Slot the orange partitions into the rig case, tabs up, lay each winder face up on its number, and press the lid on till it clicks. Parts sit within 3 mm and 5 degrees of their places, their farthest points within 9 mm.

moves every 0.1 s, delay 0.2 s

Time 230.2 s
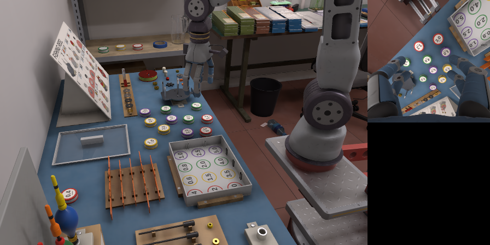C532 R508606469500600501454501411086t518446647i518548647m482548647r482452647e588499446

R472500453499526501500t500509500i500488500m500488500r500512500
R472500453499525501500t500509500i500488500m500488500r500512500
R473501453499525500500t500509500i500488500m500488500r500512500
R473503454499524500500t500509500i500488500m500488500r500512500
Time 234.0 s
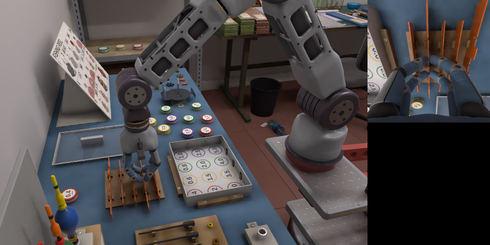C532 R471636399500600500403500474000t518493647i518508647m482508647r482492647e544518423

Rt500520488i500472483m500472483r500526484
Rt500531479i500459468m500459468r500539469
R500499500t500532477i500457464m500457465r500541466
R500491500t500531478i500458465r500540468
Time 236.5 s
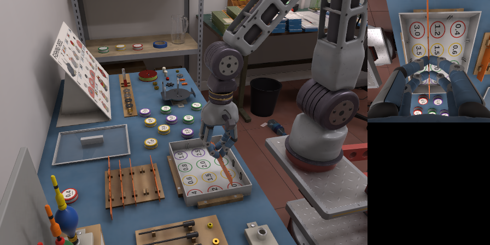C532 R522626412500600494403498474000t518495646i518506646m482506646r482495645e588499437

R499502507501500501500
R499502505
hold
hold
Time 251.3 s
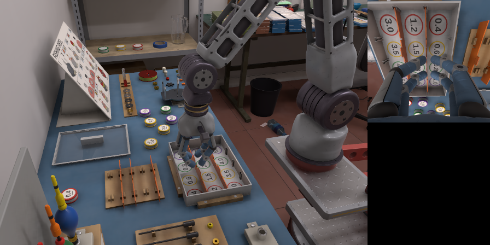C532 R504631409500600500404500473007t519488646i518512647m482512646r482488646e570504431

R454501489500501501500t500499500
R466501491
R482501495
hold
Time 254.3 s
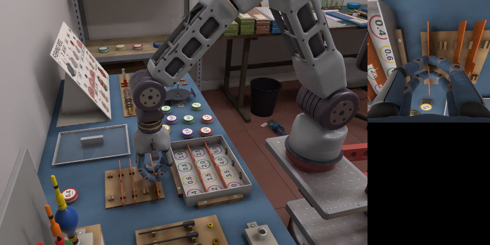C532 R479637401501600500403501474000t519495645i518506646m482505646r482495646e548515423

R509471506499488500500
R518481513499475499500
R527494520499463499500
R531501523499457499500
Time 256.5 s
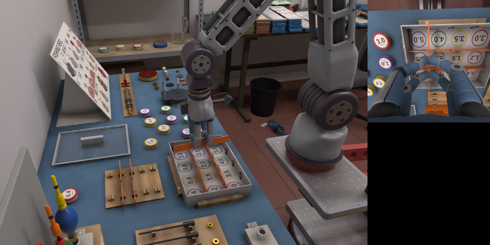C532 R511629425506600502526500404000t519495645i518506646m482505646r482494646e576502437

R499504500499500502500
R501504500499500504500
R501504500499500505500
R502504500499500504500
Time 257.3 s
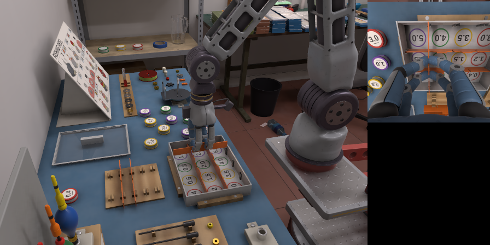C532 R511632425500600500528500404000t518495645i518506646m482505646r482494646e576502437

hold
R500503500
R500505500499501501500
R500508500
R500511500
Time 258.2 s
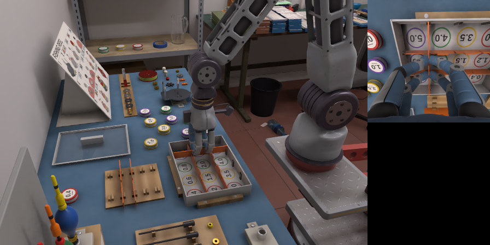C532 R511636425499600499527500404000t518495645i518506646m482505646r482494646e573503436

R500508500
hold
hold
R500505500t500516491i500476487m500476486r500524486
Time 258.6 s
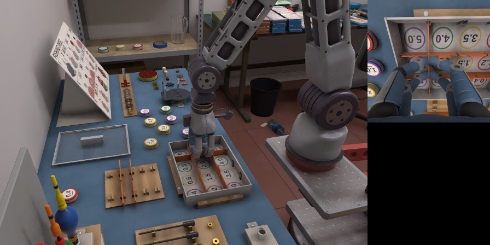C532 R511639425499600499527500404000t518495645i518506645m482505646r482495646e571503436

R500502500t500499500i500499500m500499500r500501500
Ri500500501m500500501r500499500
Ri500500499m500500499
Rt500500499i500500499m500500499
Ri500500499m500500499r500500499
Rt500497500i500503500m500503500r500497500
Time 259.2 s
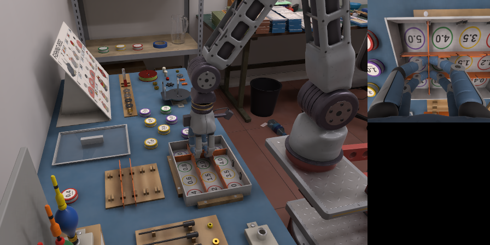C532 R511639425499600499527500404000t518493646i518508646m482507647r482492646e571503436

Rt500497500i500503500m500503500
Rt500497500m500503500r500497500
R500498500t500499500i500501500r500499500
R500490500t500501500m500501500
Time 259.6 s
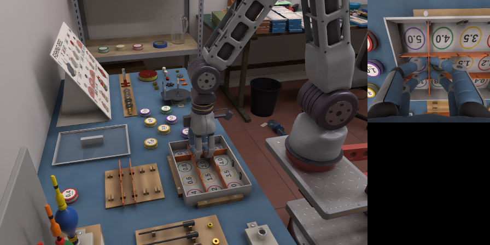C532 R511639425499600499527500404003t518491646i518510646m482509646r482491646e570504436

R498482499500502500500t500501500i500499500m500499500
R490478495500510499500m500501500
R479479489500519499500t500499500i500501500r500499500
R467487483501530499500t500498501i500502501
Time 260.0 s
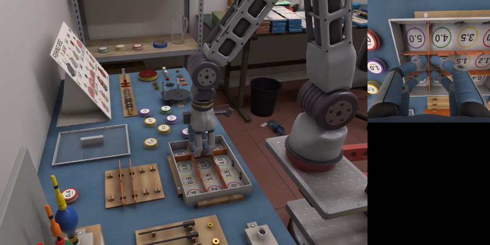C532 R510635425499600499526500403005t518490645i518511646m482511646r482489646e573503436

R460496479501538499500m500501501r500498501
R456501477500541500500t500498501
R456501477500542500500
R456501477500542500500
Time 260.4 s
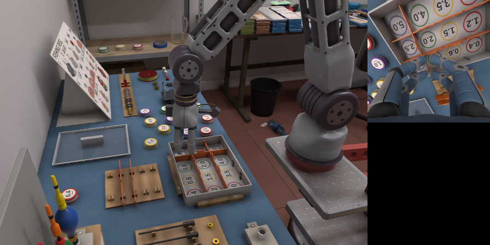C532 R498630418500600501484501401007t518489646i518512646m482512646r482489646e567505433

R456501478500542501500
R456501478500542501500
R458501479500540501500
R466501483499533500500
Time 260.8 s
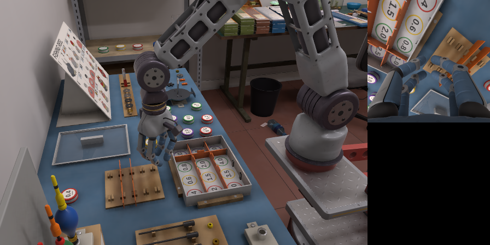C532 R479630407501600501429501429008t518488646i518512647m482512647r482488647e552512428

R476500487499523500500
R487500493500512501500
hold
hold
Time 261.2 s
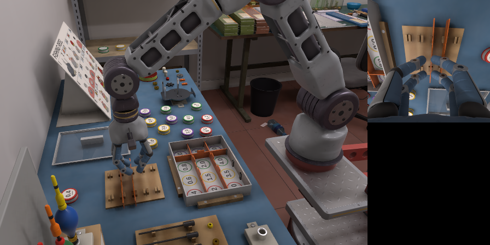C532 R464630400501600500404501471008t518488646i518512647m482512647r482488647e542519423

R501500501500500500500
hold
R500500500
hold
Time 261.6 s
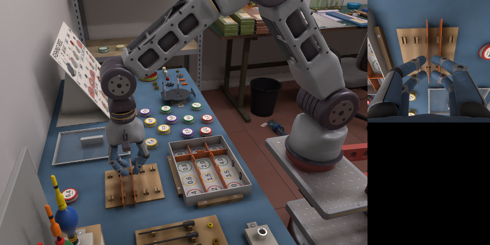C532 R463630399500600500403500474008t518488646i518512647m482512647r482488647e541520423

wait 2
R502508496
R503517493
R503519494
R501516498
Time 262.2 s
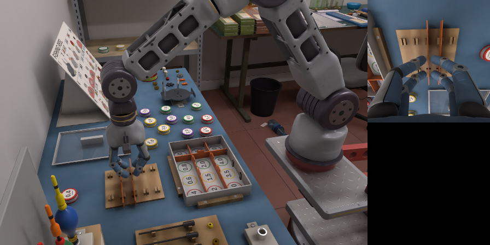C532 R464632398500600500403500474008t518488646i518512647m482512647r482488647e541520422

R500509500
hold
R500500500
Rt500503500i500497500m500496500r500504500
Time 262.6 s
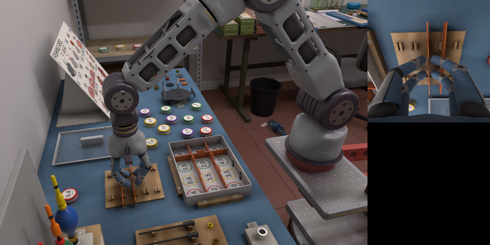C532 R464638397500600500403500474008t518488646i518512647m482512647r482488647e539522421

Rt500505500i500495500m500494500r500505500
Rr500506500
Rt500505500i500495500m500494500r500506500
Rt500501500i500499499m500497499r500502499
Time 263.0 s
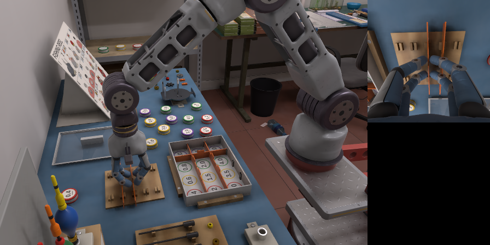C532 R464638397500600500403500474002t518491646i518509647m482509647r482491647e539522421

Rt500512493i500481490m500480489r500519489
Rt500523485i500466477m500465475r500534476
Rt500531478i500458466m500457464r500543465
Rt500529480i500459468
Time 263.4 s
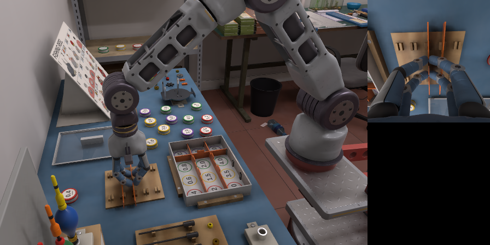C532 R464638397500600500403500474000t518494646i518507646m482506646r482494646e539522421

R500495500m500459466r500541467
R500486500
R503476500500502500500
R509470500500507500500
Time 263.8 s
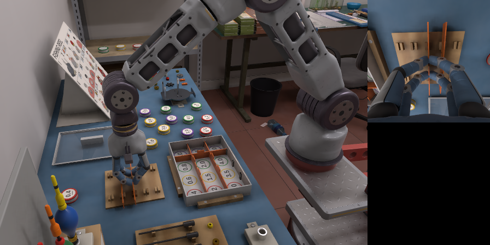C532 R464636397500600500403500474000t518495645i518506645m482505646r482494645e539522421

R521474500499517500500
R538489500498532500500
R549499500498541500500
R553502500498544500500
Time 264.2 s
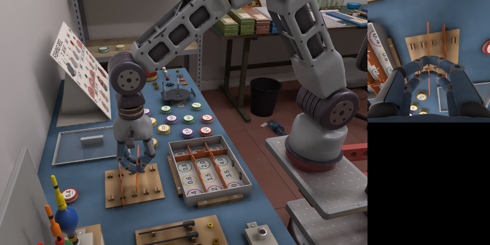C532 R471626397500600499400500493000t518495645i518506645m482505646r482494645e546516423

R553502500498544500500
R553502499498544501500
R553502499499544501500
R553502500499544501500
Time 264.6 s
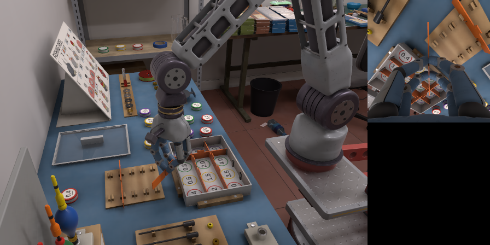C532 R493627397497600496417500555000t518495645i518506645m482505646r482494645e563507426

R546502500499539501500
R535501500499531501500
R522501499500520500500
R510501500
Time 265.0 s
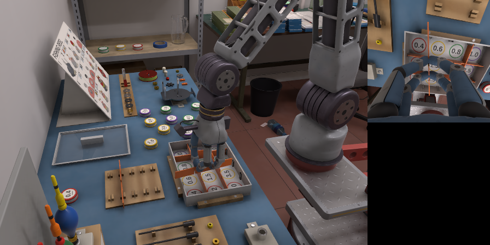C532 R514627398493600497462500593000t518495645i518506645m482505646r482494645e580501431

hold
hold
hold
hold
hold
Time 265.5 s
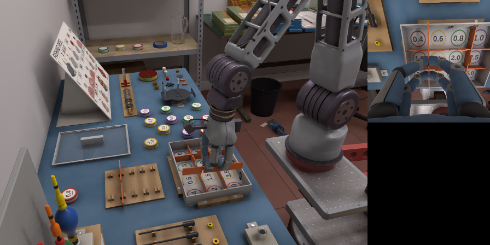C532 R518628398493600498474500597000t518495645i518506645m482505646r482494645e584501432

hold
R499503499501500501500
R499507499502500501500
R501507499
R502505500
R501503500501500498500
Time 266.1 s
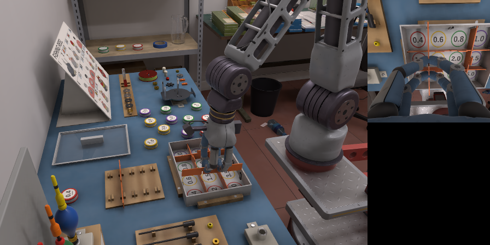C532 R518629398492600500474498596000t518495645i518506645m482505646r482494645e583501431

R499504500501500496500
R498505500501500496500
R498504499501500496500
R499502499
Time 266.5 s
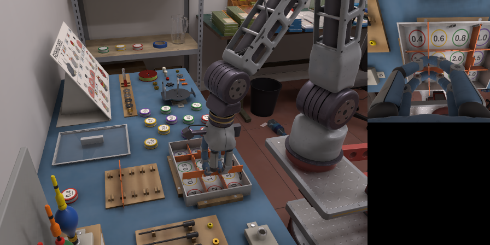C532 R518631398495600501474498596000t518495645i518506645m482505646r482494645e580501429

hold
hold
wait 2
R500504500499500500500
R500506501
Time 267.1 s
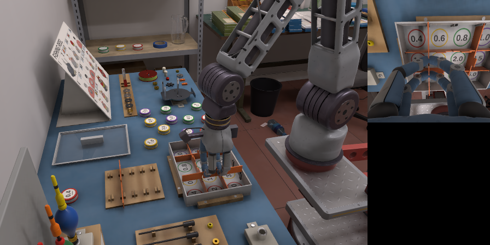C532 R518632398498600502474497596000t518495645i518506645m482505646r482494645e578502428

R499509501
R500511500
R500514500
R500515500
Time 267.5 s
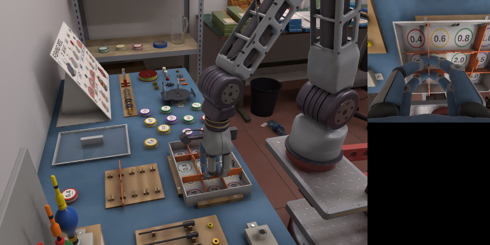C532 R518634398498600501474498596000t518495645i518506645m482505646r482494645e576503428

R500514500
R500512500
R500508500
hold
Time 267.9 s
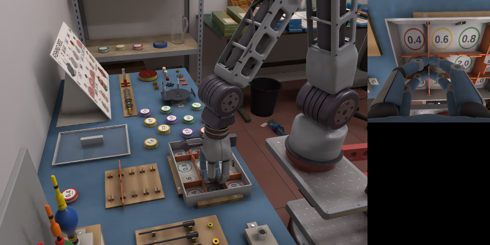C532 R518639398498600501474498596000t518495645i518506645m482505645r482495645e573504426

hold
R500505500t500515492i500477487m500476487r500523487
R500502500t500499500i500499500m500499500r500501500
Ri500500501m500500501r500500501
Ri500501500m500500499r500500499
Rt500500499m500500499r500500499
Rt500499500i500500499m500500499r500500499
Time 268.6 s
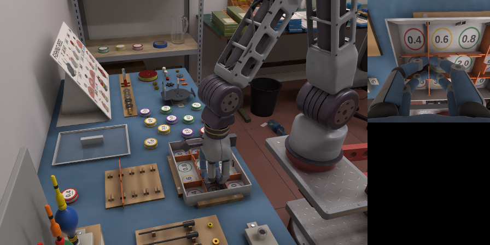C532 R518639398498600501474498596000t518493645i518507646m482507646r482493646e573504426

Rt500498500i500501500m500501500r500499500
R500499501t500498500i500501499m500501500r500499500
R500490500r500499500
R497480500499498499500t500500499
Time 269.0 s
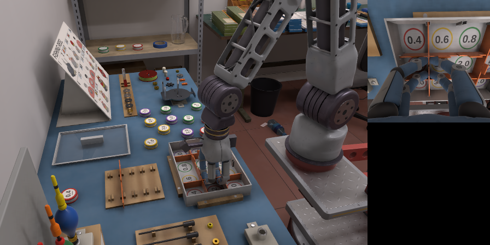C532 R518639398498600501474498596001t518492645i518509646m482508646r482492645e572504425

R485476500499489499500t500501500
R471479500499479499500t500499501i500502501m500503500r500498500
R457488498500469499500t500498502m500503501r500497501
R448497498500462500500t500497502i500503502m500503501
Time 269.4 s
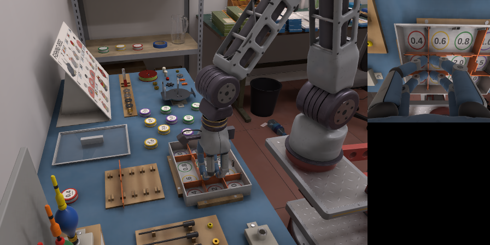C532 R515632398499600500467499594002t518491644i518509645m482509646r482491645e575503428

R445501499500460500500i500502501
R445501499500460500500
R444501499500459500500t500499500m500501500
R445501498500459501500r500499500
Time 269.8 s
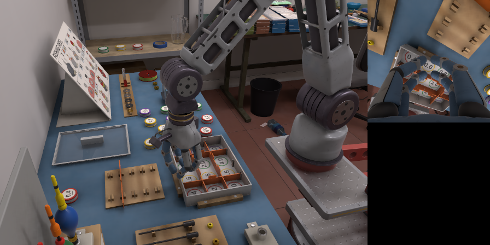C532 R495629397500600500424500565007t518488647i518512646m482512647r482488646e563508425

R445501499499459501500
R448501499499461501500
R457501499500468501500
R469500499500477501500
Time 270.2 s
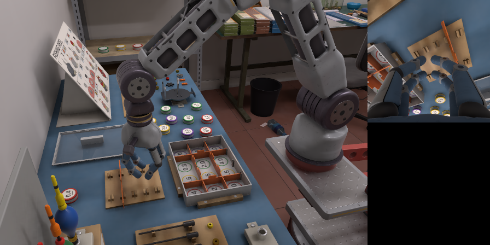C532 R471630395500600500401500510009t518488647i518512646m482512647r482488646e546517422

R483500499500487500500
hold
hold
hold
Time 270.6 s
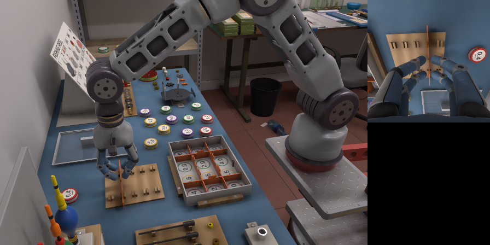C532 R456630395500600500403500474009t518488647i518512646m482513647r482487646e536524420

hold
hold
hold
R501509502
R501517503
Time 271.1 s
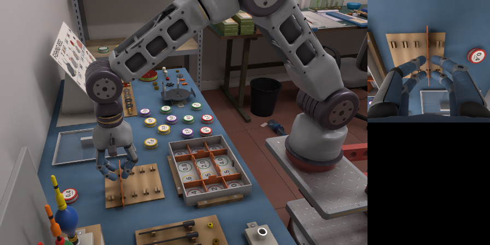C532 R456630395500600500403500474009t518488647i518512646m482513647r482487646e536524420

R501520502
R501515500
R500509500
hold
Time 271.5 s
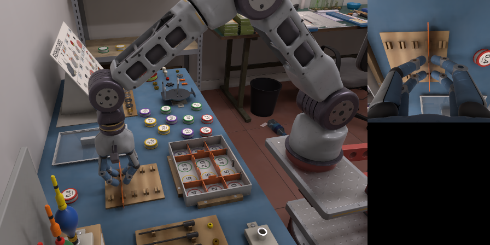C532 R457637395500600500403500474009t518488647i518512646m482513647r482487646e535526420

hold
Rt500502500i500499500m500498500r500501500
Rt500505500i500495500m500495500r500504500
Rt500505500
Rt500505500i500495500m500495500r500504500
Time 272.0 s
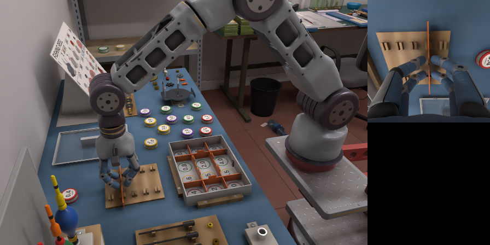C532 R457638395500600500403500474007t518488647i518512646m482512647r482488646e534526420

Rt500505500i500495500m500495500r500504500
Rt500501500i500499500r500504500
Rt500502499i500498499m500498499r500501500
Rt500514492i500480489m500480489r500518490
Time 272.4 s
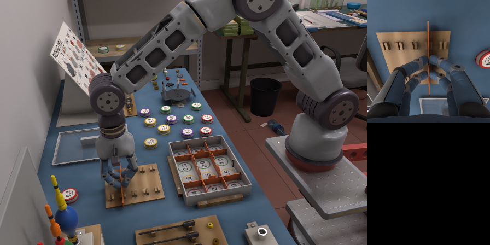C532 R457638395500600500403500474000t518493647i518508647m482508647r482492647e534526420

Rt500526484i500465476m500465476r500533477
R500499500t500533477i500457465m500457464r500542466
R500490500t500531478m500458466r500541468
R501479500500501501500
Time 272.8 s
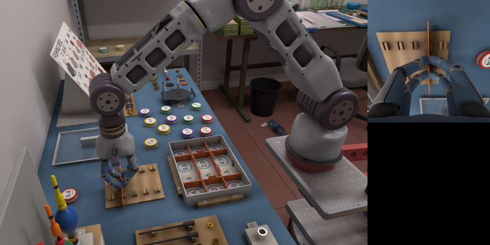C532 R457638395500600500403500474000t518495646i518506646m482506646r482494645e534526420

R508472502500506500500r500540469
R517471504500514500500
R534482508499526500500
R548495511499537500500
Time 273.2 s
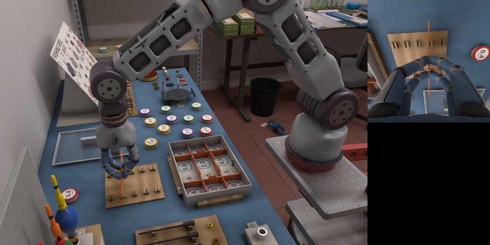C532 R459629396500600500402500480000t518495646i518506646m482505646r482494645e538523421

R555501514498542500500
R556502514498543500500
R556502514498543500500
R556502513499543500500
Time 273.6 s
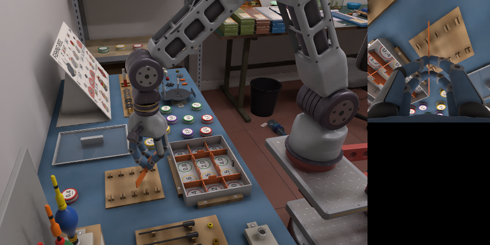C532 R480626401498600498406499534000t518495645i518506646m482505646r482494645e553512426

R555502513499543501500
R553502513499542501500
R544501511499534501500
R532501508500525500500
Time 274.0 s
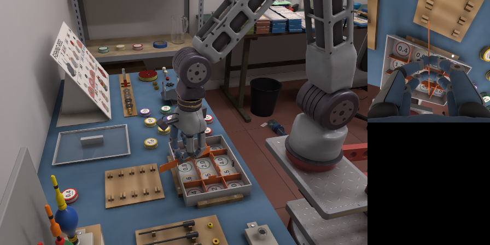C532 R503627408495600497445500584000t518495645i518506646m482505646r482494645e572503432

R517501504500514500500
hold
R500500500
hold
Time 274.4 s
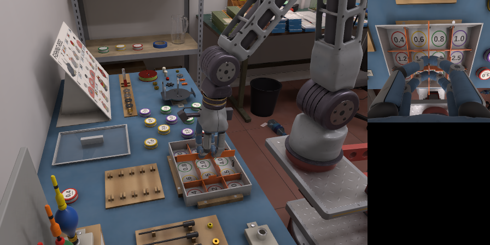C532 R515628411493600498474500597000t518495645i518506646m482505646r482494645e584500435

hold
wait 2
R500504500501499500500
R500507501502498501500
R501507501
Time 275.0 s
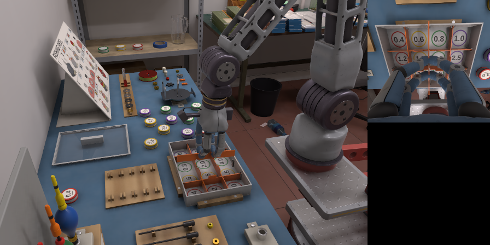C532 R515628411493600498474500596000t518495645i518506646m482505646r482494645e584500435

R502504501
R501504500501500498500
R500504500501500496500
R499505499501500495500
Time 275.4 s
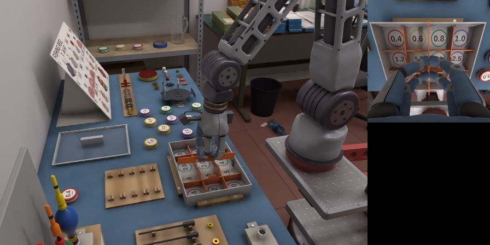C532 R515630412492600500472498596000t518495645i518506646m482505646r482494645e583501434

R498504500501500496500
R498503500
hold
hold
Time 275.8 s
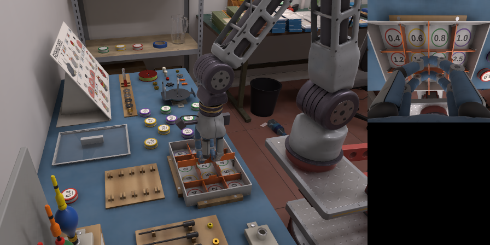C532 R515632411499600502472498596000t518495645i518506646m482505646r482494645e578502433

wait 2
R500503500
R500506500
R500509500
R500511500
R500513500
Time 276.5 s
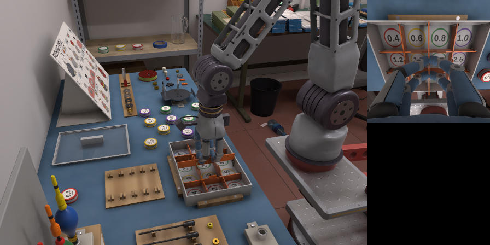C532 R515633411499600502472498596000t518495645i518506646m482505646r482494645e577502432

R499515500
R499514500
R500512500
R500508500
